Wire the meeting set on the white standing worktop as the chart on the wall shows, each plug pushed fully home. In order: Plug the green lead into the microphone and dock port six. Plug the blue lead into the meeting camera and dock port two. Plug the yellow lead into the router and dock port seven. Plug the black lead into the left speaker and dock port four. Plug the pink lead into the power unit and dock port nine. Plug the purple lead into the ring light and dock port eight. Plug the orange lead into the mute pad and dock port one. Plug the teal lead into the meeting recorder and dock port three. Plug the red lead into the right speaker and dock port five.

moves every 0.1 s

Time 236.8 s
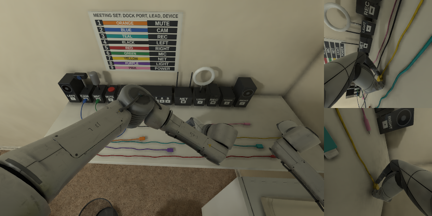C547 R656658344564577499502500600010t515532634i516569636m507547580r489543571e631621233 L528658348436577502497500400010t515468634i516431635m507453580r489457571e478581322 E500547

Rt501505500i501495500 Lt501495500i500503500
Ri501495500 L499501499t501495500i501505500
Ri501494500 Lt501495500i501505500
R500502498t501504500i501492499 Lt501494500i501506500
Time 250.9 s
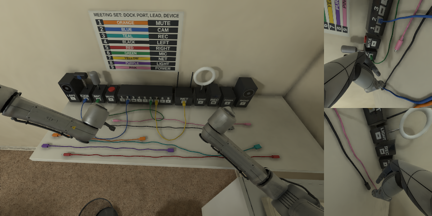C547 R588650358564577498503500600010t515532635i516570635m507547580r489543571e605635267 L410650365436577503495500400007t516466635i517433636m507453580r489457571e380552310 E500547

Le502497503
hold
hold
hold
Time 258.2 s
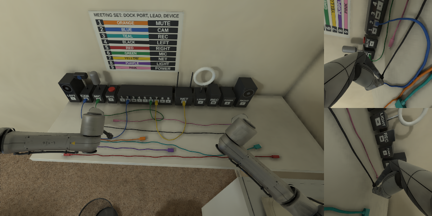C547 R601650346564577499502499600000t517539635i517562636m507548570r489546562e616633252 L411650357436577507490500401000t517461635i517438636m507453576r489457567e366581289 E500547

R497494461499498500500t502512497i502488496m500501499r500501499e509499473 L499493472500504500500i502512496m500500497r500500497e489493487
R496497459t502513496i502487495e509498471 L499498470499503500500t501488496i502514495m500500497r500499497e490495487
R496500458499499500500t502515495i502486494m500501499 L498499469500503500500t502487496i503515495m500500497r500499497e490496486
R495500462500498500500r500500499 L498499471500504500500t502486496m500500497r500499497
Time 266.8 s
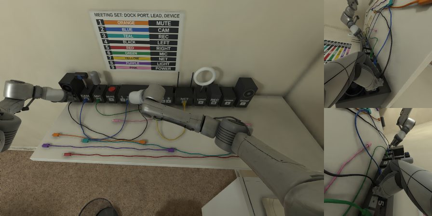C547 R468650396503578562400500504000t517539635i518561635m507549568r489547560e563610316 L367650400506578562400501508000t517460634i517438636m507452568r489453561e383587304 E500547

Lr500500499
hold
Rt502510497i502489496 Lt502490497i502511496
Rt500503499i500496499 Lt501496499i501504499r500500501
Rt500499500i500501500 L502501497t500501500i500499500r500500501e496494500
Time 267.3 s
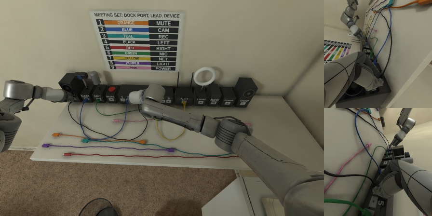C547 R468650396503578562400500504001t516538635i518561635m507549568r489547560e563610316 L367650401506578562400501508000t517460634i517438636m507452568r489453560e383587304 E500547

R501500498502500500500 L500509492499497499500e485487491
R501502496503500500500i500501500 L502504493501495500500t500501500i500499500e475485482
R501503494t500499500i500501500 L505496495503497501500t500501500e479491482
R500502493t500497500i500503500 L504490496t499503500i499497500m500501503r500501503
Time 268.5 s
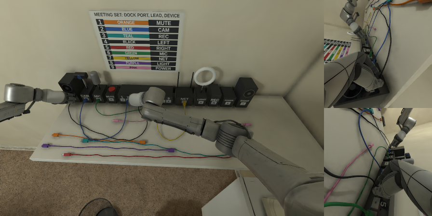C547 R468651394503577564400500504001t516538635i517564636m506547580r489544571e564612313 L368651399503576564400500504001t516462635i517436636m506453580r489457571e373580296 E500547

Rt501507498i501493498 Lt500494498i500505498
R501499501t502521491i503480491m500500497r500500497 L502498499t502480492i503518492m501500497r500500498
R501498502t504534483i506468482 L502499501t504467484i506530484r500500497
R501498503t505537480i508465480m501500496r500500497 L502498502t505463481i507534481m500500496r500500497
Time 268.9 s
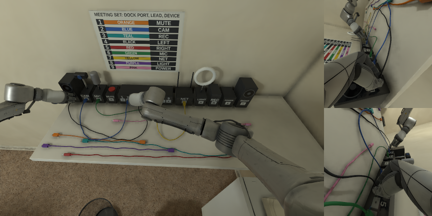C547 R468651395503577564400500504000t517540634i517561635m506547578r489544569e564612314 L368651399503576564400500504000t517460634i518438635m507453578r489457570e374581297 E500547

R502498504t504537481i507466481m500500497r500500497 L502498502t505464482i507534481m500500497r500500497
R502498505t504536482m500500497r500500497 L502498503500500500500t504464482m500500497r500500497
R502499506t504536482m500500497r500500497 L502499505t504465482m500500497r500500497
R502500507501500500500t504536482m500500497r500501497 L502499506t504465482m500500497r500500497
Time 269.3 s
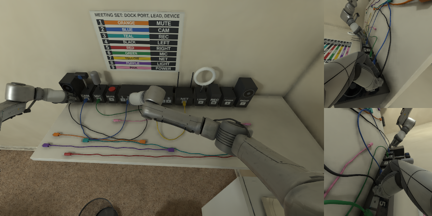C547 R468651397503577564400500504000t517540634i518561635m507547574r489544566e563611315 L367652401503577564400501505000t517459634i517438635m507453575r489457566e378584301 E500547

R502500508t505536482m500500497r500501497 L503498506t504465482m500500497r500499497e518512511
R502500509t505536482m500500497r500501497 L504498506t504465483i507535481m500500497r500499497e513507509
R502499509t505536482m500500497r500501497 L503498506t504465483m500500497r500499497e509503507
Rt505536482m500500497 L502499503t504465483m500500497r500499498e502497503
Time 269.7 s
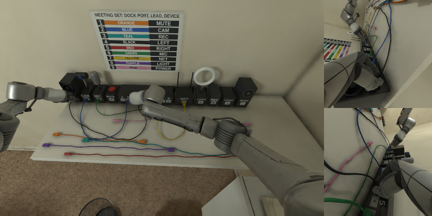C547 R468651398503577564400500504000t517540634i518561635m507547571r489545563e562611316 L367652402503577564400501505000t517459634i518438635m507453572r489456563e383587305 E500547

R502499504t505536482m500501497r500501498 L503498502t505464482m500499497
Rt505536482r500501499 Lt505464482r500498499
Rt505536482 L504497502t505464482
R502499504t505536482 Lt505465482
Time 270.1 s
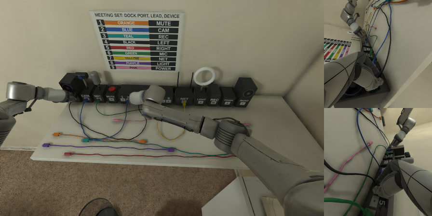C547 R468651398503577564400500504000t517540634i518561635m507548568r489546560e562611316 L367652403503577564400500505000t517459634i518438635m507452568r489453560e380584304 E500547

Rt505536482 Lt505464482
Rt503530487i505472486 Lt503471487i505529486
R502499503t501512496i502489496 L503498501t501488496i502512496
R502499502t500499500i500501500 L503498500t500501500i500499500
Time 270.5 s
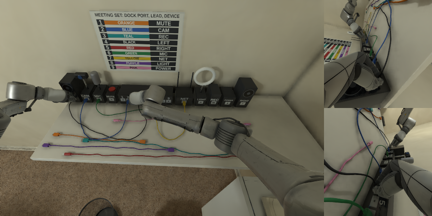C547 R468651398503577564400500504000t517540634i518562635m507548568r489547560e563611316 L367651402503577564400500505000t517460634i518438635m507452568r489453560e379582304 E500547

R501499501 L503498499
R501499500t500499500 L502498498i499499500
R501496498t500499500i500500499 L502495496t500500499
R502491495t500498500i500502500 L502490493t500502500i500498500
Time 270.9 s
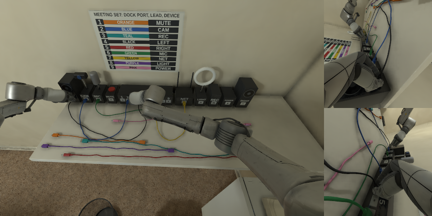C547 R468651397503577564400500504002t516538634i518564635m507548568r489547560e563611314 L367651401503577564400500504002t516462634i517436636m507452568r489453560e377580300 E500547

R501485490 L502484488t499505500i499495500m500500502r500501503
R501480483 L502479482i499495499m500501505r500502506
R506473477500501500500t500499500i499500500m500499503r500499503 L506473475500499500500i499498500m500501504r500503507
R513469473500504500500m500500505r500499506 L513468470500497500500t500501500m500501507r500502507
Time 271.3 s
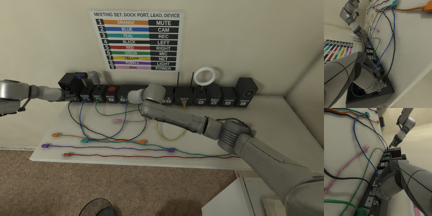C547 R469643391503576565400500505005t516536634i518565635m507548568r489546561e567611314 L368644396502577564400500503009t516467634i517431635m507453572r489456566e366566292 E500547

R528475476500509500500m500497506r500499506 L528473472500493499500m500500505
R543486482500513500500m500499507r500499506 L543483477500489499500r500500503
R551495489499515500500m500501505r500499505 L554492483500487499500m500500502
R553498492499516500500m500501505r500498504 L556496487500486500500m499500502r500500501
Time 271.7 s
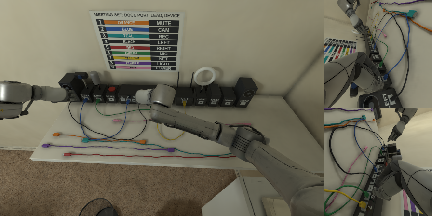C547 R484636384512576563402499520004t516536634i517565635m507547576r489545569e578616309 L383636387493576564401500489008t516467634i517432636m507453577r489456571e357553279 E500547

R553499493500517499500 L556498488500485500500m499500502
R553499492500518499500m500500502 L555499488500485499500m500500502
R553499491500517499500m500500501 L554498487500485499500
R553499492500517499500 L555497487500485500500m500500501
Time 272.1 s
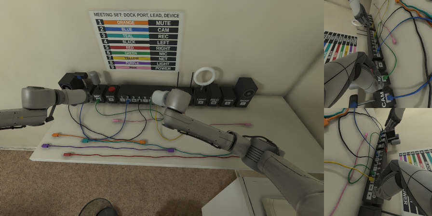C547 R506636381527577558409499542004t516536634i517565635m507547579r489543571e588621301 L404636382479577561405500467008t516467634i517432636m507453580r489456571e355556276 E500547

R554500492500517499500 L556497488501485500500
R554500493500517500500 L556498489501486500500
R554500493500517500500 L555499489500486500500
R554499493500517499500 L555499489500485501500
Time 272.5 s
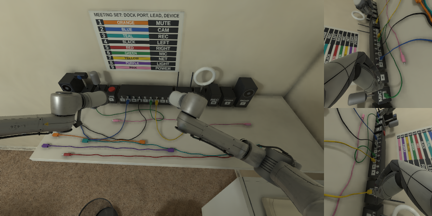C547 R525636378538577552420499560004t516536634i517565635m507547580r489543571e597624293 L424636378469577556413501451008t516467634i517432636m507453580r489456571e359566283 E500547

R554500492500517499500 L555499489500485501500e529527537
R554500492500517499500 L556498489501485500500e536528540
R555500493500517499500 L556498489501485500500e542529541
R554500493500517499500 L556499489500485501500e549530542
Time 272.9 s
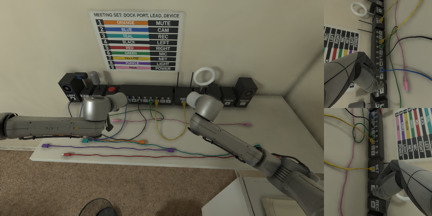C547 R547636375549577542436499577004t516536634i517565635m507547580r489543571e605625285 L445636374458577548426501433008t516467634i517432636m507453580r489456571e372577298 E500547

R555500493499518499500e518498486 L556500489500485501500e556530541
R554500493499517500500e517497487 L556500489500485501500e561528538
R554500493500517499500e517496486 L555500490500485501500e566526534
R553501492500517499500 L554500490500485501500e569524529
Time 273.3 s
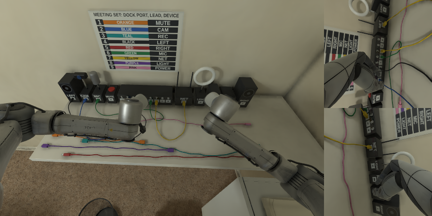C547 R572636371558577527458500591004t516536634i517565635m507547580r489543571e613624278 L470636369448577536444501417008t516467634i517432636m507453580r489456571e395589313 E500547

R553499492500517499500 L555499490500485501500e572521524
R553500492500517499500 L555501489500485501500e574518519
R553500493500517499500 L555500490500485501500
R552501493500516500500 L554501490500485501500
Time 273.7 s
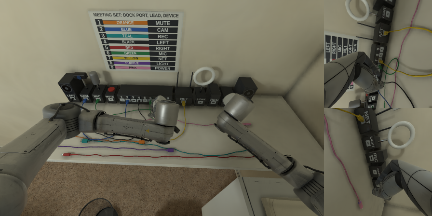C547 R591636369562577514478500598004t516536634i517565635m507547580r489543571e619623272 L489636365441577525461500408008t516467634i517432636m507453580r489456571e424597321 E500547

R549505493500515500500 L550506490500486500500
R545512494500514499500 L545513490501487500500e560499502
R531519495500510499500 L531519493501491500500e542494502
R515523497500506499500 L516523497501496500500e524499499
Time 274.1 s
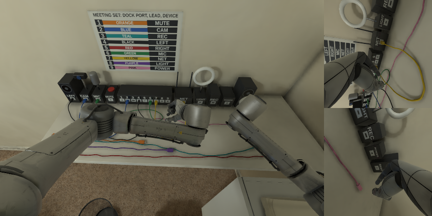C547 R612641366564577500500500600004t516536634i517565635m507547580r489543571e621622267 L509641361437576513481500402008t516467634i517432636m507453580r489456571e448599322 E500547

R503522498 L504522498500499499500
R499516499 L499517498500500499500
R499511499 L498511499
R499507499 L500508499
